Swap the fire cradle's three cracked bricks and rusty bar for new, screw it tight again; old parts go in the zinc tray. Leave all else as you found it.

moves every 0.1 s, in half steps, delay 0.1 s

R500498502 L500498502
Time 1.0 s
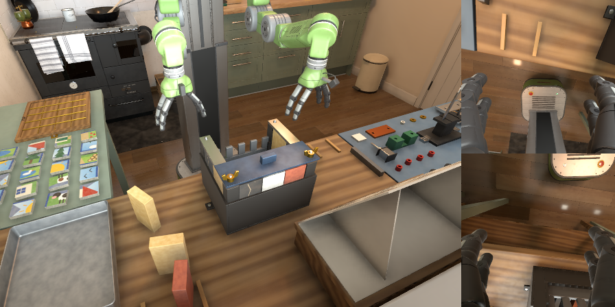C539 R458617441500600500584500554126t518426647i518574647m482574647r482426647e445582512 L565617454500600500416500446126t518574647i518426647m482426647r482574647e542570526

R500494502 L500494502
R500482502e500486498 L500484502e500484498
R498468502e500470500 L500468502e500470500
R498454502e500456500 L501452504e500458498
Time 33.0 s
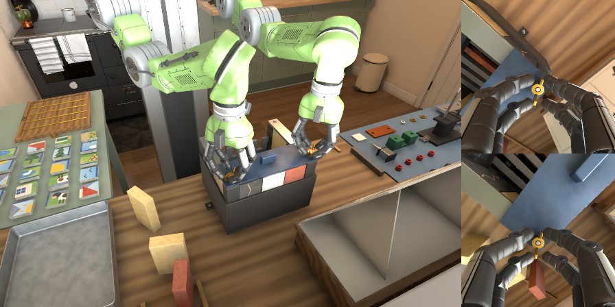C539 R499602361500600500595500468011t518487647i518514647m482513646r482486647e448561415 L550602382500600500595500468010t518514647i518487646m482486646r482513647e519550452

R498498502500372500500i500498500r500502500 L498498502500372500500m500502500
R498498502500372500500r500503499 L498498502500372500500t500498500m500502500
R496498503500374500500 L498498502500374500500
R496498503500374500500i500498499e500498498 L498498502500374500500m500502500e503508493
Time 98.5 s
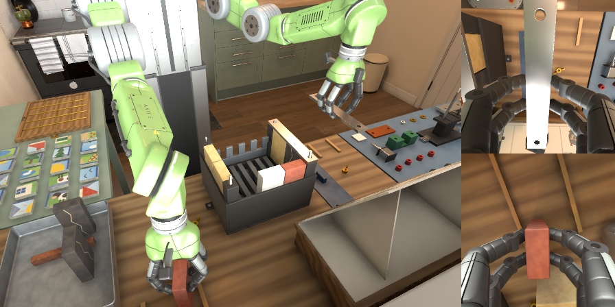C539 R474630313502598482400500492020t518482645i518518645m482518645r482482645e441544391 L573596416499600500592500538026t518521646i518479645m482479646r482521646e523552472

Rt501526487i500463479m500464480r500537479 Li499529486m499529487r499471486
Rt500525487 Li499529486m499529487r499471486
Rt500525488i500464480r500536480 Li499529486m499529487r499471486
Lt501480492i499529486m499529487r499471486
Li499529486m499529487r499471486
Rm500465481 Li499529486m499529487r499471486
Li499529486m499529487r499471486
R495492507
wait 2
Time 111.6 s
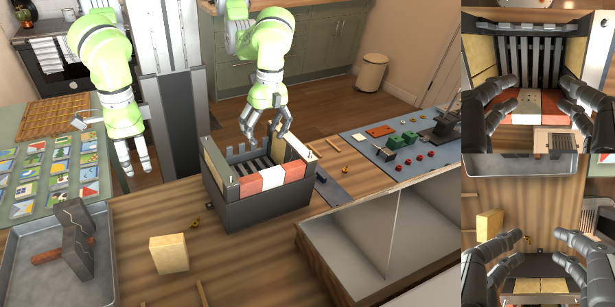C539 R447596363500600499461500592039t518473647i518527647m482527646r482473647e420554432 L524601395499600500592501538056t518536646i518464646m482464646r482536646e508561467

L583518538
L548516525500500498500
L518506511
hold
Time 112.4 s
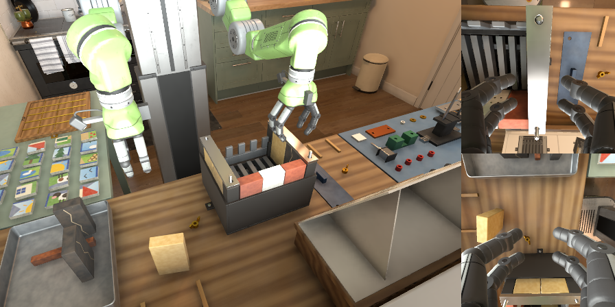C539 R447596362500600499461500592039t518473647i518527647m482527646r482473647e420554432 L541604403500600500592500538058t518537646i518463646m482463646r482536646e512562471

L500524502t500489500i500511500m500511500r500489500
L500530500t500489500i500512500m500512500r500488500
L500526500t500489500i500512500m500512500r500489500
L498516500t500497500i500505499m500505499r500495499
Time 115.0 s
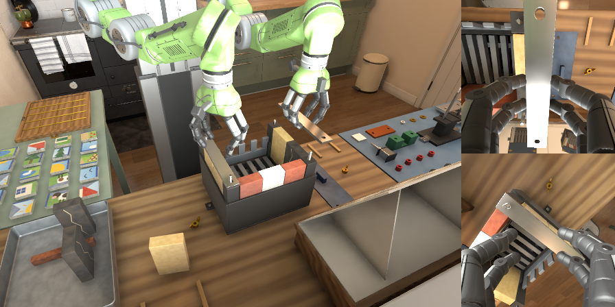C539 R496594378499600500407499538051t518466647i518533647m482533646r482467647e439549429 L551596406500600500592500538026t518521646i518479646m482479646r482521646e514558471

R628510545500442498500 L613496551
R628512543499442496500 L596500544
R626512541501440496500e548490497 L557500526e522478501
R622516542501442496500e590462494 L518496509e506482501
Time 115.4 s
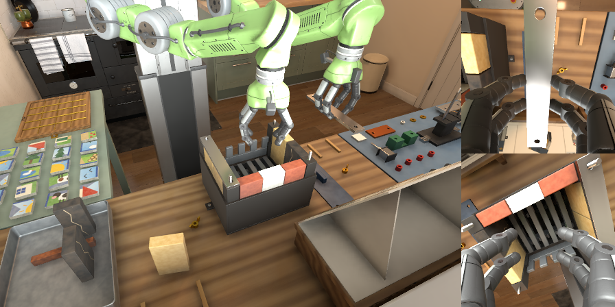C539 R520597386498600500400498502051t518466647i518533647m482533646r482467647e456545427 L571596415499600500592501538026t518521646i518479646m482479646r482521646e522555471

R609520536500448498500e588452494 Le500492500
R588524531500458498500
R549518519499474496500
R517506507
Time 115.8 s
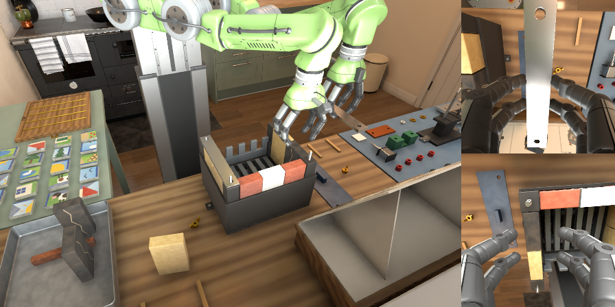C539 R542601394498600500406498465051t518466647i518533647m482533646r482467647e473536427 L574596416500600500592500538026t518521646i518479646m482479646r482521646e523553471

L496496503
hold
hold
hold
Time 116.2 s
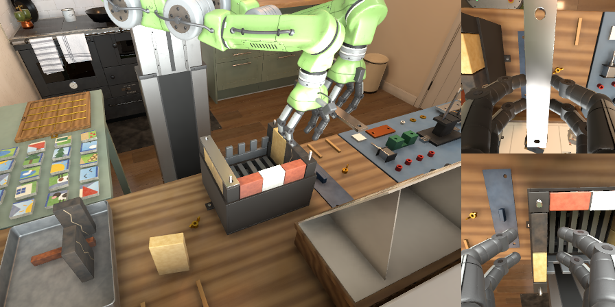C539 R545602394500600500408500461051t518466647i518533647m482533646r482467647e475536427 L574596416500600500592500538026t518521646i518479646m482479646r482521646e523553471

R498498498 L498496500
R496498499 L496496501
hold
hold
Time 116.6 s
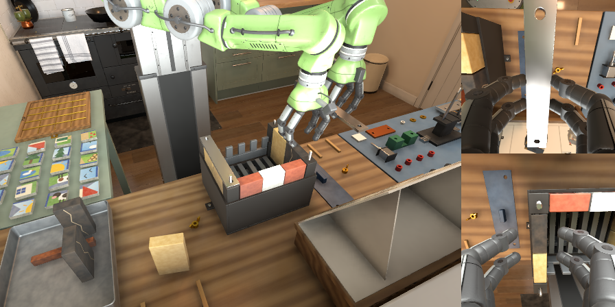C539 R545602394500600500408500461051t518466647i518533647m482533646r482467647e475536427 L574596416500600500592500538026t518521646i518479646m482479646r482521646e523553471

hold
R496498501
R496514501t500506500i500494500m500495500r500506500
R496542501t500511500i500489500m500489500r500511500
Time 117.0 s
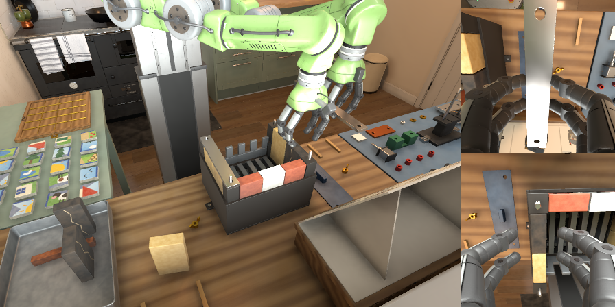C539 R545603394500600500408500461051t518467647i518533647m482533646r482467647e474536427 L573596416500600500592500538026t518521646i518479646m482479646r482521646e523553471

R494564503t500512500i500488500m500488500r500512500
R494568503t500511500i500489500m500489500r500511500
R494552503t500508497i500488496m500489497r500512496
R494526503t500502500i500498500m500499500r500502500
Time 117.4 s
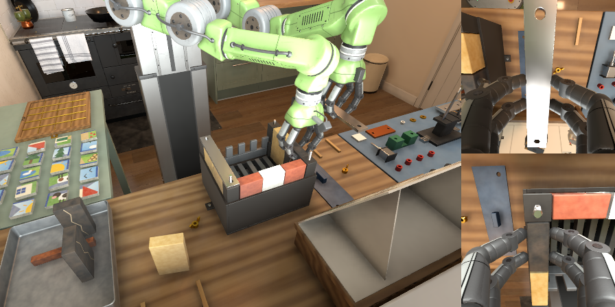C539 R545615394499600500408499461025t518480647i518521647m482521646r482480647e475539426 L574596416500600500592500538026t518521646i518479646m482479646r482521646e523553471

Rt500507498i500491497m500492498r500509497
Rt500515495i500479493m500480493r500520493 Li501526489m501526488r501473488
Rt500523489i500467484m500468484r500532484
Rt500523489
Rt500520491i500471486m500471487r500528487
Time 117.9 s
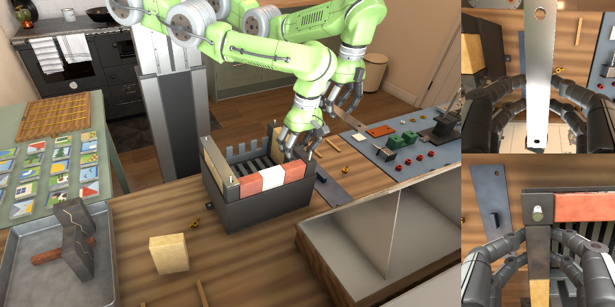C539 R545617394500600500408500461022t518482646i518519646m482519646r482482646e475540426 L573596416500600500592500538026t518521646i518479646m482479646r482521646e523553471

Rt500519492i500472487m500473488r500526488
Rt500518492i500473488m500474489r500525489
Ri500474488m500475489
Rt500518493i500474489
R494494499t500517493r500524490
R494482499
R496462499
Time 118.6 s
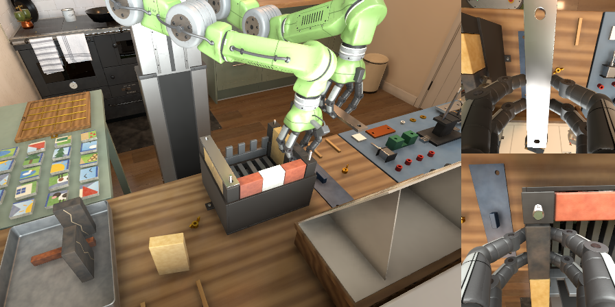C539 R545617394500600500408500461021t518482646i518519646m482519646r482482646e475541426 L574596416500600500592500538026t518521646i518479646m482479646r482521646e523553471

R498434500i500475489m500476490r500523490
R496418503t500517493m500477490
R497404505i500476490
R496400503
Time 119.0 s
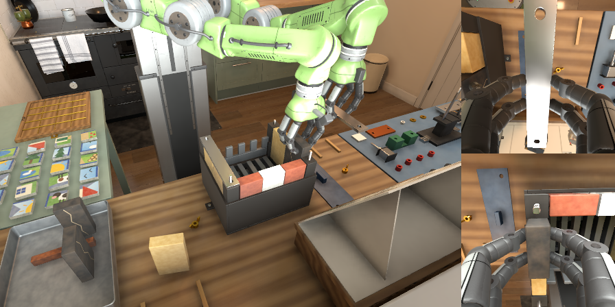C539 R545607394500600500408500461021t518482646i518519646m482519646r482482646e474539427 L574596416500600500592500538026t518521646i518479646m482479646r482521646e523553471

R496400503
R496402501
R494398499
R472402490 Li501526489m501526488r501473488
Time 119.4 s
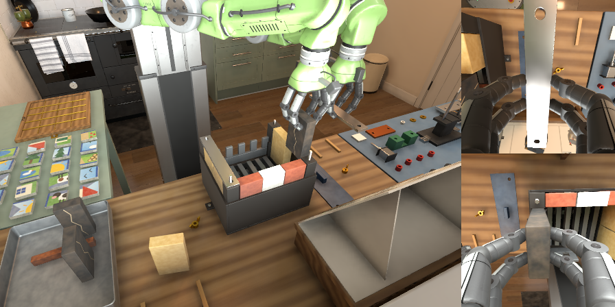C539 R545588394500600500408500461021t518482646i518519646m482519646r482482646e474531427 L574596416500600500592500538026t518521646i518479646m482479646r482521646e523553471

R437414475t500516494m500477491r500522491e470478488 Li501526489m501526488r501473488
R405440460e443496487 Li501526489m501526488r501473488e504500497
R385468451 Li501526489m501526488r501473488
R377494448i500477491m500478491 Li501526489m501526488r501473488
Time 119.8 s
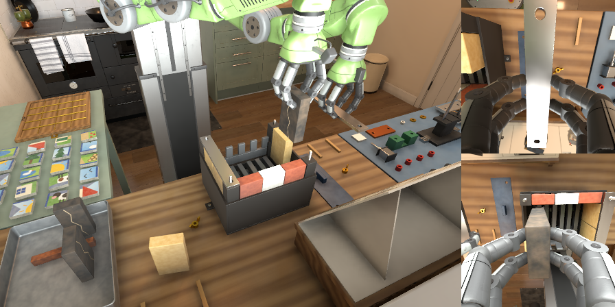C539 R535572389501600499408500461021t518482646i518519646m482519646r482482646e467526426 L574596416500600500592500538026t518521646i518479646m482479646r482521646e523553471

R376510446t500515494i500478491r500521491 Li501526489m501526488r501473488
R381516448m500479492r500520492 Li501526489m501526488r501473488
R383518447i500479492m500480492 Li501526489m501526488r501473488
R381518450t500514494 Li501526489m501526488r501473488
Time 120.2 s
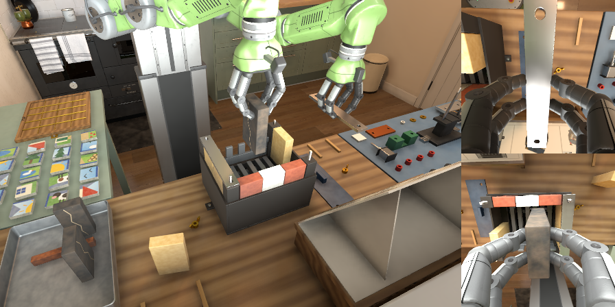C539 R510573378501600500408501461021t518482646i518519646m482519646r482482646e451530425 L573596416500600500592500538026t518521646i518479646m482479646r482521646e523553471

R379518448e440524493 Li501526489m501526488r501473488
R379520448r500519493e446534492 Li501526489m501526488r501473488e503500495
R379520448 Li501526489m501526488r501473488
R378518446 Li501526489m501526488r501473488
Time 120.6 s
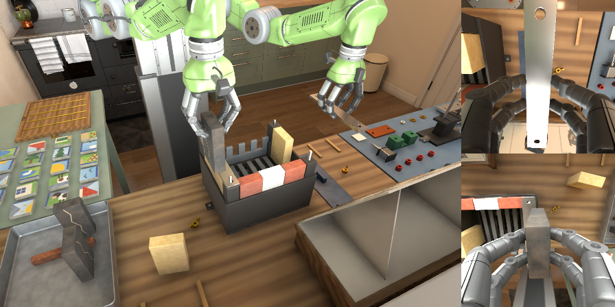C539 R487578367501600500408501461022t518482646i518519646m482519646r482482646e438536424 L574596416500600500592500538026t518521646i518479646m482479646r482521646e523553471

R378520446r500519492 Li501526489m501526488r501473488
R381520448 Li501526489m501526488r501473488
R381520450 Li501526489m501526488r501473488
R381518450 Li501526489m501526488r501473488
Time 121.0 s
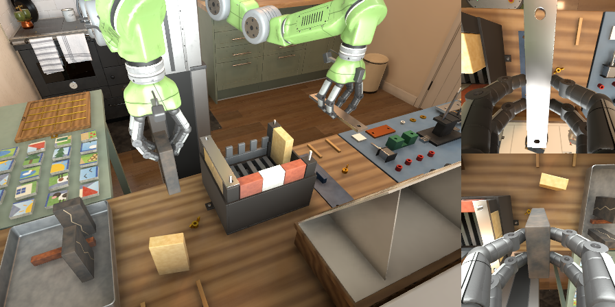C539 R462582356501600500408501461022t518482646i518519646m482519646r482482646e428539423 L573596416500600500592500538026t518521646i518479646m482479646r482521646e523553471

R381520450 Li502526489m501526488r501473488
R383518449 Li502526489m502526488r502473488
R383518449 Li502526489m502526488r502473488
R383518449 Li502526489m502526488r502473488
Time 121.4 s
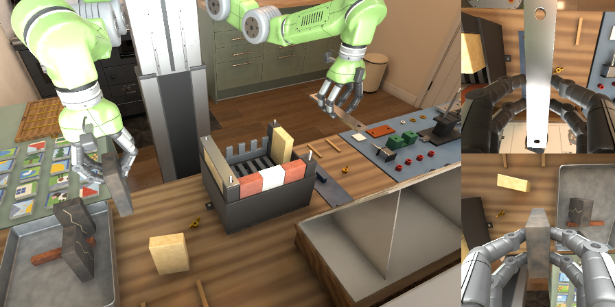C539 R438587345501600500408501461022t518482646i518519646m482519646r482482646e420540419 L573596416500600500592500538026t518521646i518479646m482479646r482521646e523553471

R383518449 Li502526489m502526488r502473488
R385522449 Li502526489m502526488r502473488
R385528451 Li502526489m502526488r502473488
R391540452 Li502526489m502526488r502473488
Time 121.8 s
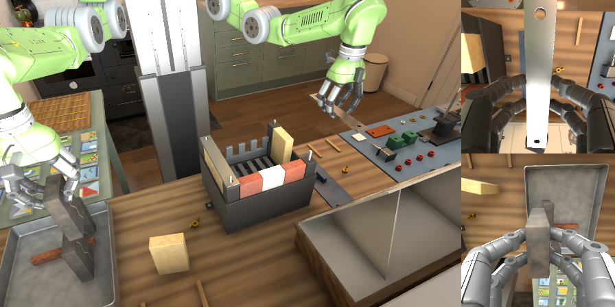C539 R414592334500600500408501461022t518482646i518519646m482519646r482482646e412540411 L573596416500600500592500538026t518521646i518479646m482479646r482521646e523553471

R398554455 Li502526489m502526488r502473488
R420576466 Li502526489m502526488r502473488
R450598479 Li502526490m502526489r502473488
R478606491 Li502526490m502526489r502473488
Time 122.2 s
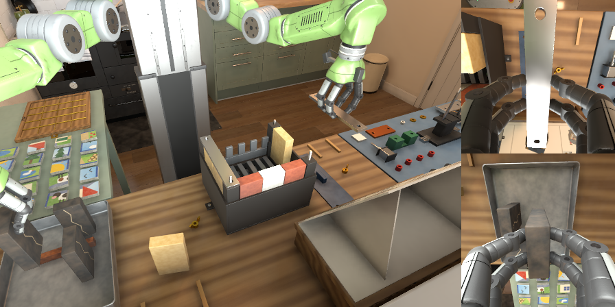C539 R394604324500600501408501461022t518482646i518519646m482519646r482482646e403542401 L573596416500600500592500538026t518521646i518479646m482479646r482521646e523553471

R496596499 Li502526489m502526488r502473488
R503572504 Li502526489m502526488r502473488
R505546505 Li502525489m502526489r502473488
R505520503 Li502525489m502526489r502474488
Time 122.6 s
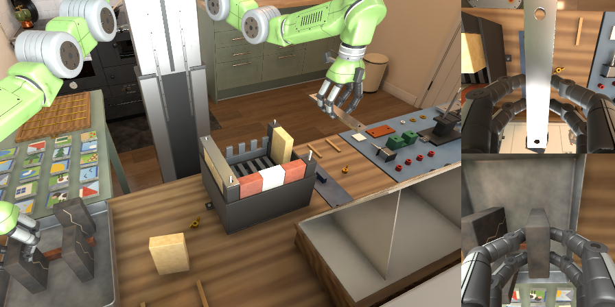C539 R390625323500600501408501461022t518482646i518519646m482519646r482482646e402549399 L573596416500600500592500538026t518521646i518479646m482479646r482521646e523553471

R502504502 Li502525489m502526489r502474488
Li502525489m502526489r502474488
Li502525489m502526489r502474488
Li502525490m502526489r502474489
Li502525490m502526489r502474489
R501498504t500511496i500484494m500485494r500515495 Li502525490m502526489r502474489
R501500504t500504499i500494499m500495499r500505499 Li502525489m502525489r502474488
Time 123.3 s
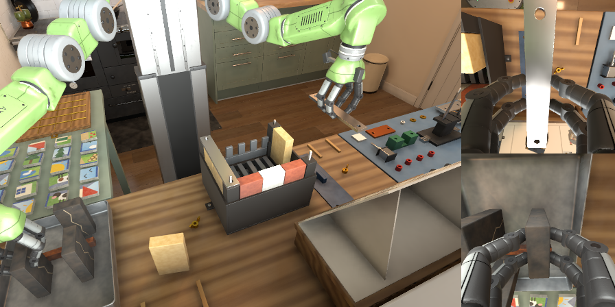C539 R391628323500600500408500461022t518482646i518519646m482519646r482482646e402550399 L573596416500600500592500538026t518521646i518479646m482479646r482521646e523553471

Rt500499500i500501500m500501500r500499500 Li502525490m502525489r502474489
Rt500499500i500501500m500501500r500499500 Li502525490m502525489r502474489
R503492504500502500500t500498500i500501500m500501500r500498500 Li502525490m502526489r502474489
R515460506500512500500t500498500i500502500m500502500r500498500 Li502525490m502526489r502474489
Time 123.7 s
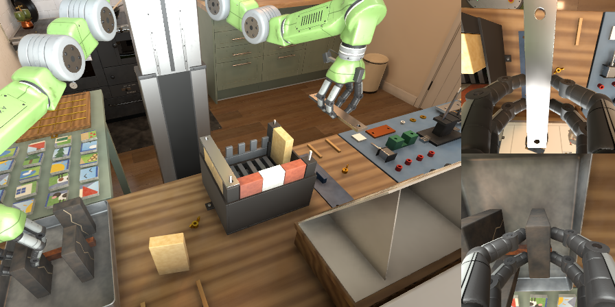C539 R391628323500600500408500461026t518480647i518521647m482522646r482480647e402550399 L573596416500600500592500538026t518521646i518479646m482479646r482521646e523553471

R533426507500524500500t500494500i500505500m500505500r500494500e516492512 Li502525490m502525489r502474489
R569424512500548500500t500489500i500511500m500512500r500489500 Li502525490m502525489r502474489
R599442515500570500500t500489500i500511500m500511500r500489500 Li502525490m502525489r502474489
R616468516502582500500m500507500r500492500 Lt499484494i502525490m502525489r502474489
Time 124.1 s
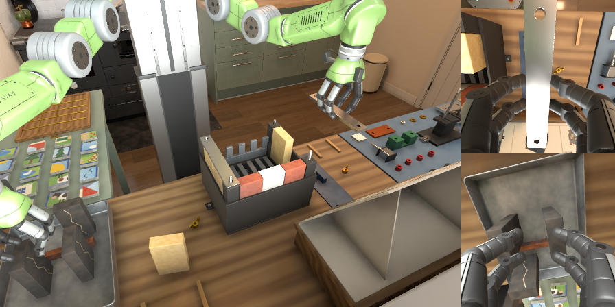C539 R401616324500600499401500485041t518471647i518528647m482529647r482473647e405550402 L573596416500600500592500538026t518521646i518479646m482479646r482521646e523553471

R620486516502584500500 Li502525490m502525489r502474489
R618498516502584500500 Li502525490m502525489r502474489
R618504514500584498500r500499500 Li502525489m502525489r502474488
R616504514500584498500 Li502524490m502525490r502474489
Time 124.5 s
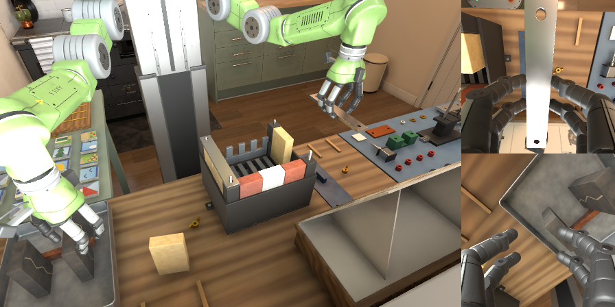C539 R425613327499600500410499543051t518467647i518534647m482533647r482467647e415552404 L573596416500600500592500538026t517521646i518479646m482479646r482521646e523553471

R616504516500586498500 Li502524490m502525490r502475489
R616504516500586500500 Li502524490m502525489r502475489
R614508517500584500500 Li502524490m502525489r502475489
R603516514500574498500 Li502524490m502525489r502475489
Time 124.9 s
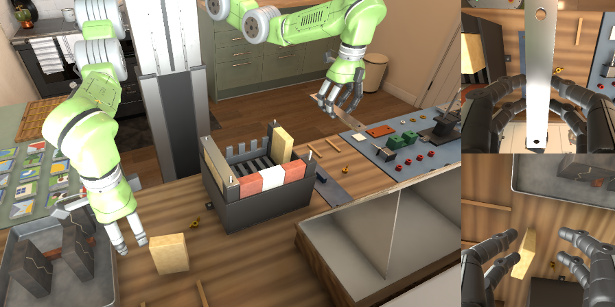C539 R446615329499600500444499583052t518467647i518534647m482533647r482467647e426555404 L573596416500600500592500538026t517521646i518479646m482479646r482521646e523553471

R585522511500562498500 Li502524490m502525489r502475489
R548516507500538498500 Li502524490m502525489r502475489
R515506504 Li502524490m502525489r502475489
Li502524490m502525489r502475489
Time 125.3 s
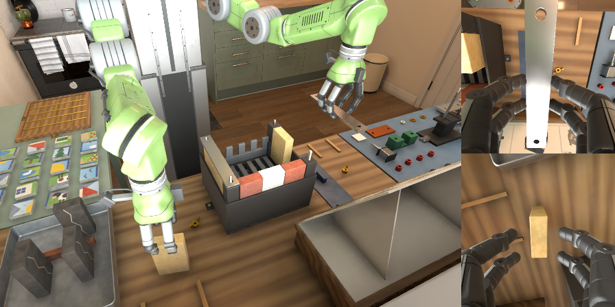C539 R465619331499600501485499599052t518467647i518534647m482533647r482467647e434555402 L574596416500600500592500538026t517521646i518479646m482479646r482521646e523553471

Li502524490m502525489r502475489
R496496503 Li502524490m502525489r502475489
Li502524490m502525489r502475489
R498510502t500506500i500494500m500494500r500506500e502490498 Li502524490m502525489r502475489
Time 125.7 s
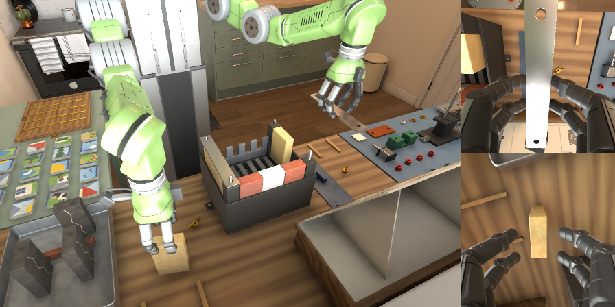C539 R464619331500600500485500599052t518467647i518534647m482533647r482467647e434555402 L573596416500600500592500538026t517521646i518479646m482479646r482521646e523553471

R498532502t500511500i500488500m500489500r500511500e502498498 Li502524490m502525489r502475489e502494498
R499546504498500500500t500512500i500487500m500488500r500512500e502506498 Li502524490m502525489r502475489
R497552505 Li502524490m502525489r502475489
R496538503t500509497i500487496m500487496r500513496 Li502524490m502525489r502475489
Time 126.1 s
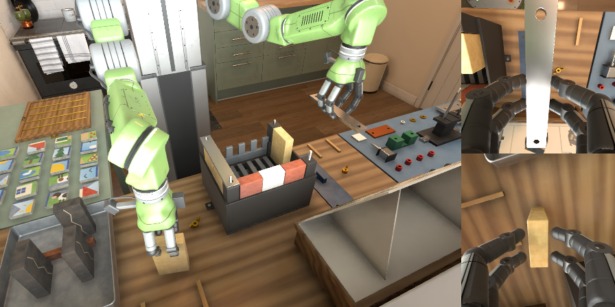C539 R465626331500600500484500599029t518478647i518523647m482523647r482477647e434555402 L573596416500600500592500538026t517521646i518479646m482479646r482521646e523553471

R496520503t500502500i500497500m500498500r500502500 Lt501484494i502524490m502525489r502475489
Rt500503499i500495498m500496499r500504499 Li502524490m502525489r502475489
Rt500513496i500481493m500482494r500517494 Li502524490m502525489r502475489
R498500502t500522490i500468484m500468485r500531485 Lt500484494i502524490m502525489r502475489
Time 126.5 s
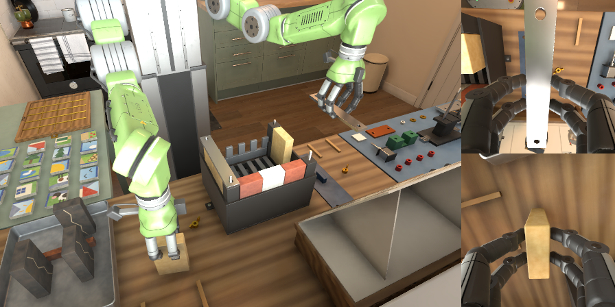C539 R464629332500600500484500599024t518480646i518520646m482520646r482480646e434556402 L573596416500600500592500538026t518521646i518479646m482479646r482521646e523553471

Rt500525488i500465482m500465482r500534482 Li502524490m502525489r502475489
Rt500522490i500467484m500468484r500531485 Li502524490m502525489r502475489
Rt500521491i500469485m500470485r500529486 Li502524490m502525489r502475489
Rt500520491i500470486m500471486r500528487 Li502524490m502525489r502475489
Rt500519492i500471487m500472487r500527488 Li502524490m502525489r502475489
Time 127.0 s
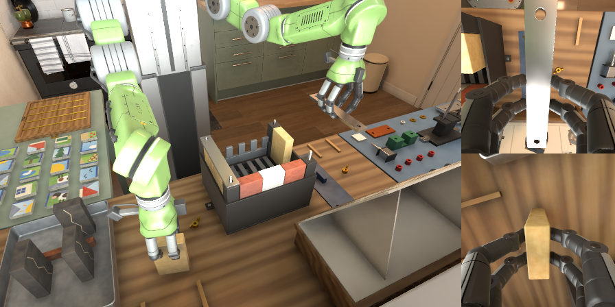C539 R464630331500600500484500599021t518482646i518519646m482519646r482482646e434557402 L573596416500600500592500538026t518521646i518479646m482479646r482521646e523553471

Ri500472487 Li502524490m502525489r502475489
Rm500473487r500526488 Li502524490m502525489r502475489
Rm500473488 Li502524490m502525489r502475489
R499498504t500518492i500473488 Li502524490m502525489r502475489
Li502524490m502525489r502475489
Li502524490m502525489r502475489
R499498504 Li502524490m502525489r502475489
Li502524490m502525489r502475489
Li502524490m502525489r502475489
R500488502 Li502524490m502525489r502475489
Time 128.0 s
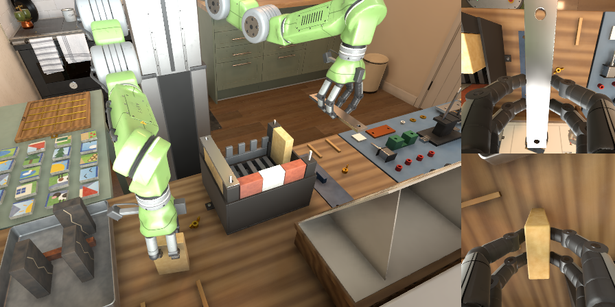C539 R464630332500600500484500599021t518482646i518519646m482519646r482482646e434557403 L573596416500600500592500538026t518521646i518479646m482479646r482521646e523553471

R498470502 Li502524490m502525489r502475489
R498434500 Li502524490m502525489r502475489
R498402502 Li502524490m502525489r502475489
R498374502 Li502524490m502525489r502475489
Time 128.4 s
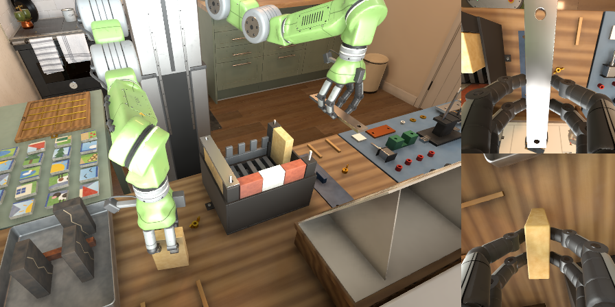C539 R464622332500600500484500599021t518482646i518519646m482519646r482482646e433556403 L574596416500600500592500538026t518521646i518479646m482479646r482521646e523553471

R501362504 Li502524490m502525489r502475489
R512360512500506500500 Li502524490m502525489r502475489
R531372528502514498500 Li502524490m502525489r502475489
R558394548502528498500 Li502524490m502525489r502475489
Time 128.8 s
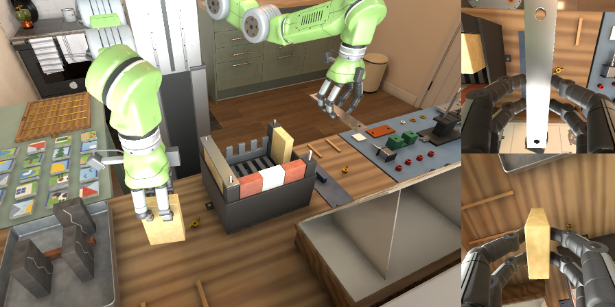C539 R466596333500600499487501599021t518482646i518519646m482519646r482482646e434548404 L573596416500600500592500538026t518521646i518479646m482479646r482521646e523553472

R579416567501538496500 Li502524490m502525489r502475489
R593440581501546496500 Li502524490m502525489r502475489
R601454588501550494500e540484536 Li502524490m502525489r502475489
R603464589499552494500e543482540 Li502524490m502525489r502475489
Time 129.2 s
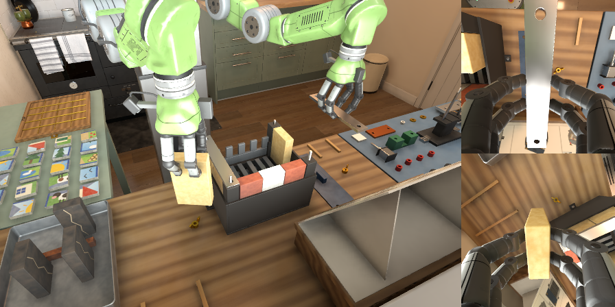C539 R483581347503600499515501599021t518482646i518519646m482519646r482482646e440543408 L573596416500600500592500538026t518521646i518479646m482479646r482521646e523553471

R603468589499550494500e542482538 Li502524490m502525489r502475489e502496498
R601474590499550494500e548490535 Li502524490m502525489r502475489
R601472588499550494500e550490533 Li502524490m502525489r502475489
R600472586497552494500e553490530 Li502524490m502525489r502475489
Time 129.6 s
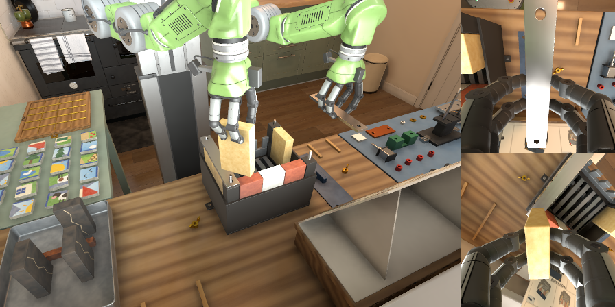C539 R505576365505600496549501587021t518482646i518519646m482519646r482482646e448540417 L574596416500600500592500538026t518521646i518479646m482479646r482521646e523552472

R600472586497552494500e555488530 Li502524490m502525489r502475489
R601476590497552494500 Li502524490m502525489r502475489
R601484590497550494500 Li502524490m502525489r502475489
R599502588497550494500 Li502524490m502525489r502475489
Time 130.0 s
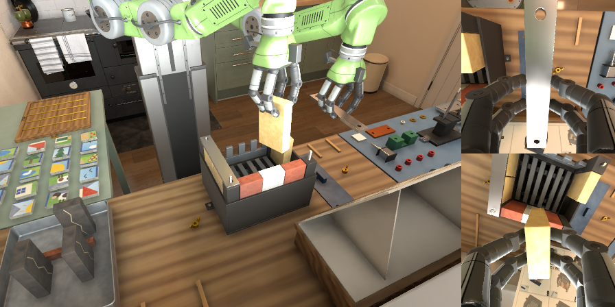C539 R526571382505599491577501564021t518482646i518519646m482519646r482482646e460538424 L574596416500600500592500538026t518521646i518479646m482479646r482521646e523553471

R589524579495546497500r500525489 Li502524490m502525489r502475489
R562552557497534496500 Li502524490m502525489r502475489
R533566531497518496500 Li502524490m502525489r502475489
R507550509499508496500 Li502524490m502525489r502475489
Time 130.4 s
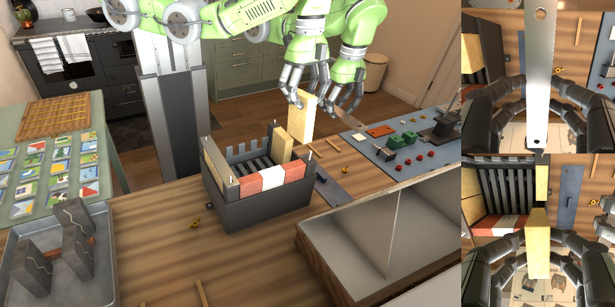C539 R543579396504599488592502540021t518482646i518519646m482519646r482482646e472540431 L574596416500600500592500538026t518521646i518479646m482479646r482521646e523553471

R496516501 Li502524490m502525489r502475489
R491498497500500498500 Li502524490m502525489r502475489
Li502524490m502525489r502475489
Li502524490m502525489r502475489
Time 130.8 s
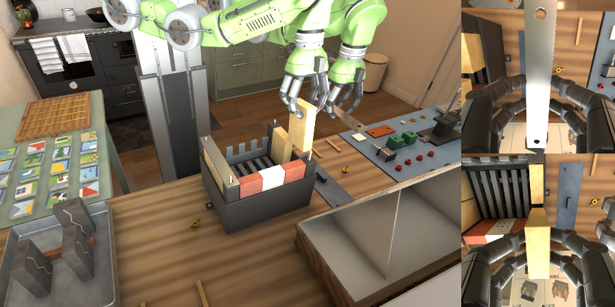C539 R544584396504599488593501538021t518482646i518519646m482519646r482482646e472544432 L573596416500600500592500538026t518521646i518479646m482479646r482521646e523553471

R494502503500498498500 Li502524490m502525489r502475489
R492508501498498498500 Li502524490m502525489r502475489
R490512502 Li502524490m502525489r502475489
R492510503 Li502524490m502525489r502475489
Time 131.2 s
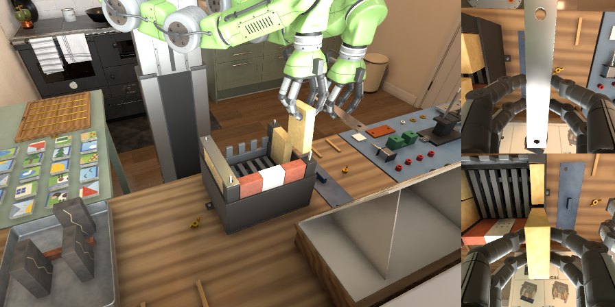C539 R544585396505599487592501539021t518482646i518519646m482519646r482482646e471546432 L574596416500600500592500538026t518521646i518479646m482479646r482521646e523553471

R491506507 Li502524490m502525489r502475489
R492500511 Li502524490m502525489r502475489
R497504505504500501500 Li502524490m502525489r502475489
R499512494511500504500 Li502524490m502525489r502475489
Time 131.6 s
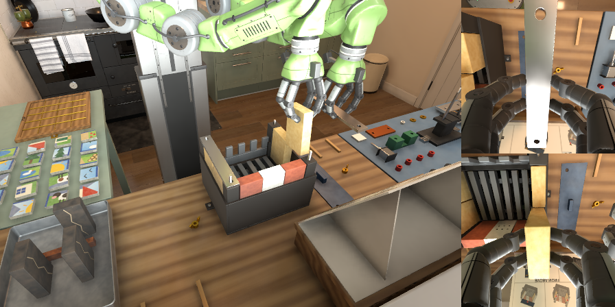C539 R543588397505599487592501539021t518482646i518519646m482519646r482482646e470548433 L574596416500600500592500538026t518521646i518479646m482479646r482521646e523553471

R502520486515500506500 Li502524490m502525489r502475489
R502528486513500504500 Li502524490m502525489r502475489
R502536488511500504500 Li502524490m502525489r502475489
R501540492509500503500 Li502524490m502525489r502475489
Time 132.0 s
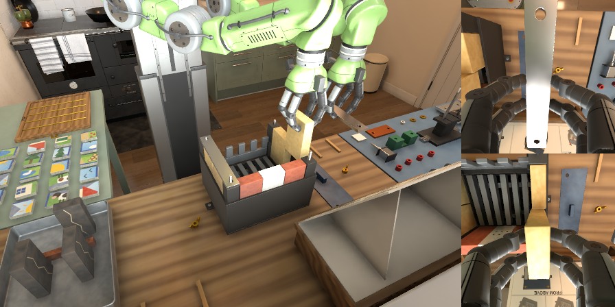C539 R544594395501600496592501539021t518482646i518519646m482519646r482482646e473545429 L574596416500600500592500538026t518521646i518479646m482479646r482521646e523553471

R499544496 Li502524490m502525489r502475489
R496552501502500500500 Li502524490m502525489r502475489
R496556503 Li502524490m502525489r502475489
R499554504 Li502524490m502525489r502475489
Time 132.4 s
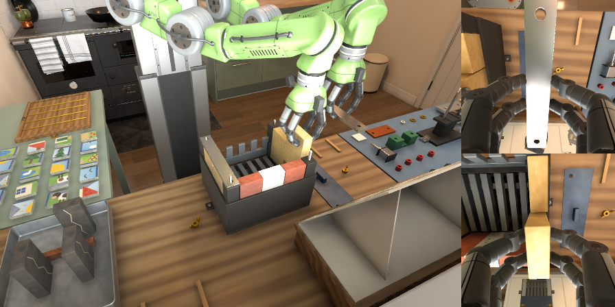C539 R544603394499600500592501539021t518482646i518519646m482519646r482482646e474545427 L574596416500600500592500538026t518521646i518479646m482479646r482521646e523553472

R499548504 Li502524490m502525489r502475489
R498538502 Li502524490m502525489r502475489
R496524501 Li502524490m502525489r502475489
R494514501 Li502524490m502525489r502475489
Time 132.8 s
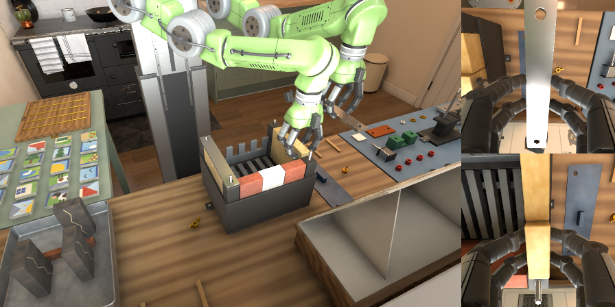C539 R545615394499600500592501539021t518482646i518519646m482519646r482482646e475546427 L574596416500600500592500538026t518521646i518479646m482479646r482521646e523553471

Li502524490m502525489r502475489
R494498503 Li502524489m502525489r502475489
Li502524489m502525489r502475489
Li502524490m502525489r502475489
Li502524490m502525489r502475489
